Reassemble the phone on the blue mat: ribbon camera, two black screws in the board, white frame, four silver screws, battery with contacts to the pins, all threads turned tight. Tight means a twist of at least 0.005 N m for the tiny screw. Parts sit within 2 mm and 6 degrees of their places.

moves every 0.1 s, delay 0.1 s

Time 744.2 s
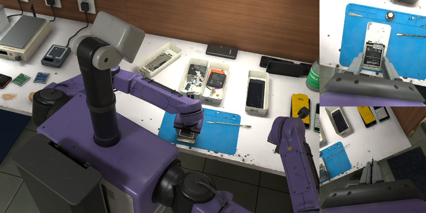C549 R596750429525587543586500449007e578710322 L523786470502594534597507475055e450736495

hold
L502500500
L501500500500500498500
L501501500500499496500
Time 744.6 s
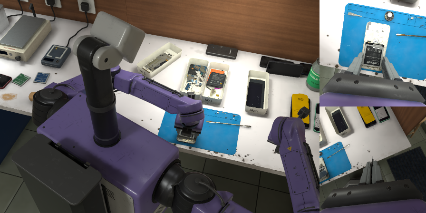C549 R596750429525587543586500449007e578710322 L523786470502594534597507475055e450736495

L500502501500499494500
L499503501500499494500
L499503500
L499503500502500498500
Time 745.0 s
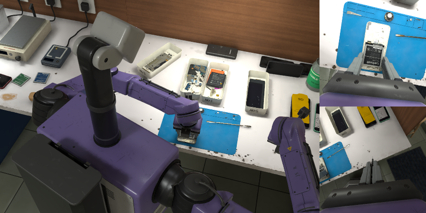C549 R596750429525587543586500449007e578710322 L523787470508594534597501476055e448738495

L500503500
L500504500503500499500
L500505500
L499506500502500500500
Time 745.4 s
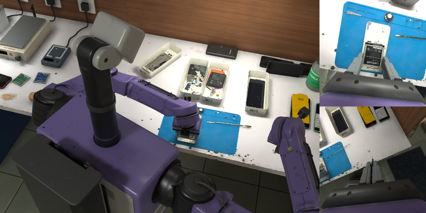C549 R596750429525587543586500449007e578710322 L523787470509593537597500476055e448739495

hold
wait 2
L500506501
L500507502
L500507504
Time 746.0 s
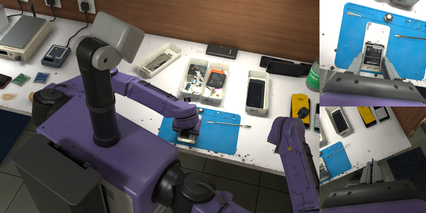C549 R596750429525587543586500449007e578710322 L523787470509592538597500476055e448739495

L500507505500500500500
L501507506
L501507506501500500500
hold
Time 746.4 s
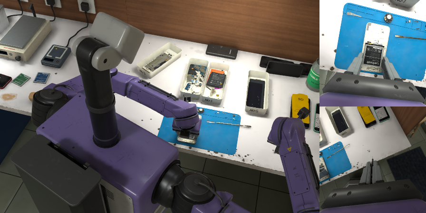C549 R596750429525587543586500449007e578710322 L524787471510592538597500476055e448739495

L501507505
L501507506
hold
L501506506
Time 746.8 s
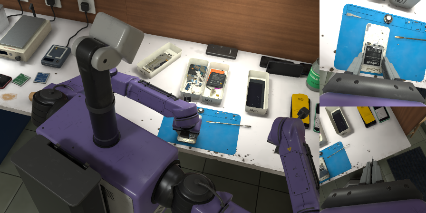C549 R596750428525587543586500449007e578710322 L524788471510592538597500476055e448739495

hold
hold
L500504504
L500501501
hold
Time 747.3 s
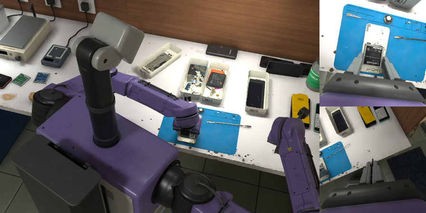C549 R596750429525587543586500449007e578710322 L524788471510592538597500476055e448739495

L500500500501500500510
L500500500501500500509
hold
hold
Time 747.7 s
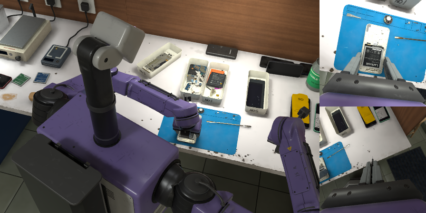C549 R596750429525587543586500449007e578710322 L524787471510592539597500476064e448738495

hold
L500499500
L500497500
L500495501
L500494503
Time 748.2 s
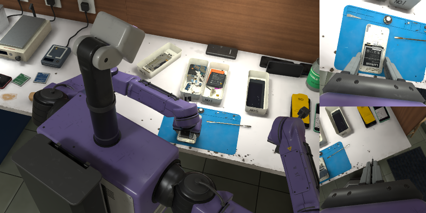C549 R596750429525587543586500449007e578710322 L524787471510591539597500476064e448738495

L500496507
L500497509
L500499507
hold
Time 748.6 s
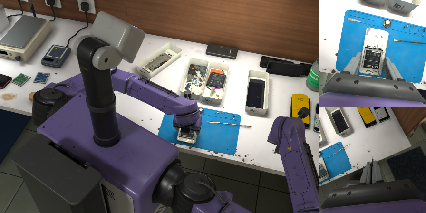C549 R596750429525587543586500449007e578710322 L524785474510591539597500476064e447737496

hold
L500500500500500500494
hold
L500500500500500500494
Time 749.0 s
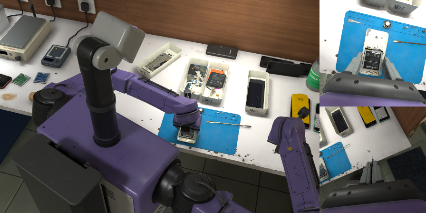C549 R596750429525587543586500449007e578710322 L524785474509591539597500476058e447737496

hold
L500500500500500500494
hold
L500500500500500500494
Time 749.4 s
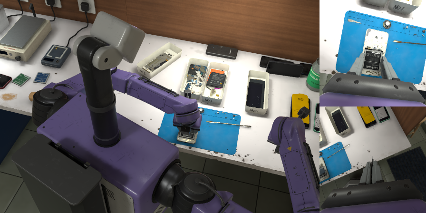C549 R596750429525587543586500449007e578710322 L524785474509591539597500476048e447737496

hold
L500500500500500500494
hold
hold
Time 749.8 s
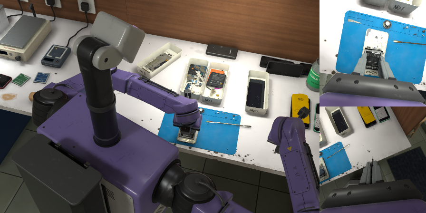C549 R596750429525587543586500449007e578710322 L524785474509592539597500476036e447737496

L500501500
L500502500
L500503500
L500504500
L500505500
L500505500
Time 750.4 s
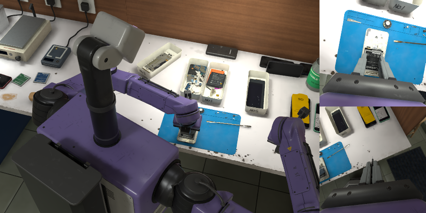C549 R596750429525587543586500449007e578710322 L524786474509592539597500476036e447738496

L499505501
R500500500 L500507501
L500508501
L500509501
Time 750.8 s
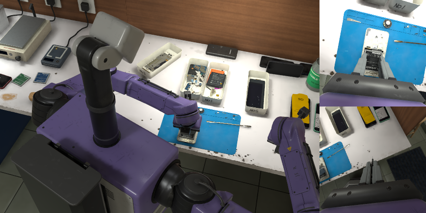C549 R596750429525587543586500449007e578710322 L524787474510591539597500476035e447738496

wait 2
L500509502
L500509503
hold
L500509505
L501509505
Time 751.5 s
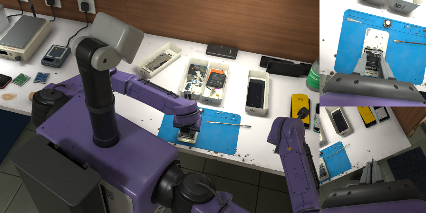C549 R596750428525587543586500449007e578710322 L524787474510591539597500476036e447738496

L501509506e496508498
L501509507
hold
L501509506
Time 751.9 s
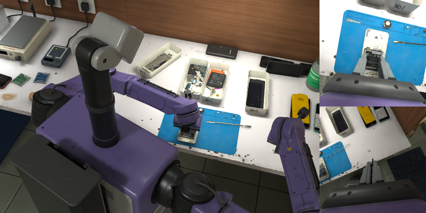C549 R596750429525587543586500449007e578710322 L525787475510592539597500476035e447739495

hold
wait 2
L501509506
L501509507
hold
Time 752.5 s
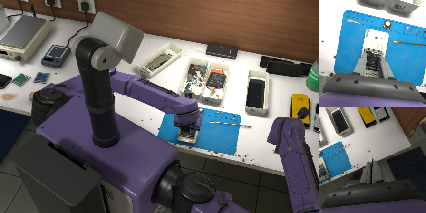C549 R596750428525587543586500449007e578709322 L525787475510592539597500476035e447739495

L501508507
L501505506
hold
L501505506
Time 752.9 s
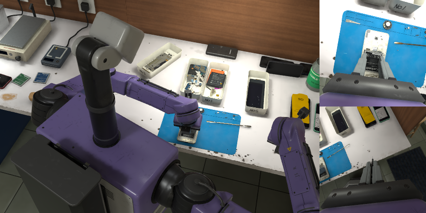C549 R596750428525587543586500449007e578710322 L525788476510592539597500476035e446739495

hold
hold
hold
R494501506499498503500 L500502503
R486502511499496506500 L500499502
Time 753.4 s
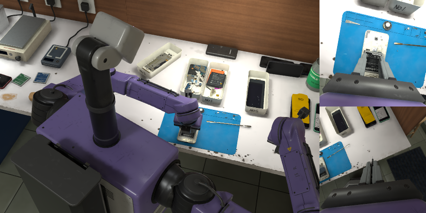C549 R596750429525587543586500449007e578709322 L525788476510592539597500476035e446739495

R477502518498494510500 L500495501
R470502522497493511500 L500490500501501499500
R463502526496492513500 L501485499503506496500
R457502529496491513500e518511538 L503482500505513492497e495496503
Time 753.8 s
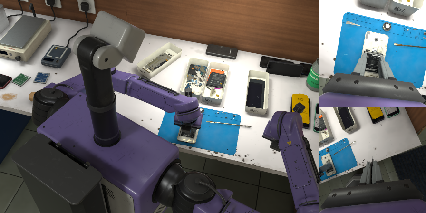C549 R589750434514590542589507454007e581711327 L525786477510592539597500476036e446738496

R454502532496491515500e517514543 L502479502508520487500
R451502533496491515500 L501477503510525484500
R451501534496490516500 L497475503512528481500
R450501534496490516500 L495474503513530480497
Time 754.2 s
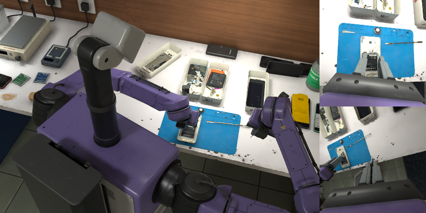C549 R574751444494592538591521463007e587715342 L526779477530586542590491456033e439738499

R450501534496490517500 L489476504514532478500
R450501534496490517500 L483479506514534477500
R450501533496490517500 L478482506515535477500
R451501533496490516500 L476483504515535477496
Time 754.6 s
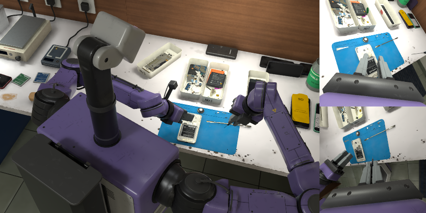C549 R556752456472591531589537473007e590719359 L523771478565567537563481424030e416740502

R453500531496490515500e493515550 L478484502515534477500
R457500529496491514500 L480485500514533478500
R461500526496492514500 L483488499513531480500
R467500522497493513500 L485490499511529481500
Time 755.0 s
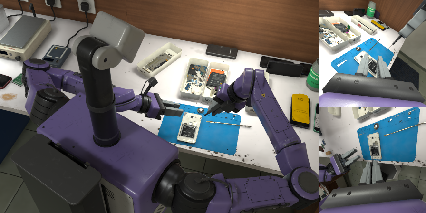C549 R540752467452585521583552481007e588723377 L515765479590540514522485403026e385735496

R474500517498493511500 L487492499510526484500
R481499512498494509500 L489494500508521486500
R489499507499497506500 L493495500506514491500
hold
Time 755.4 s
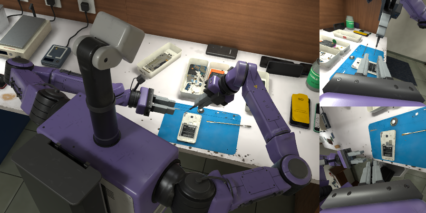C549 R529752474439578513577562486007e584726388 L510761479597521488488497401026e375730491

R499500500500500501500 L499499500
hold
hold
L507498499
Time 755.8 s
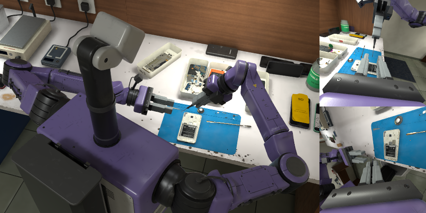C549 R528751475437576512575565486007e584727389 L509761479597517482482500402026e375730491

L513496497
L520494496
L523494495
L525493495
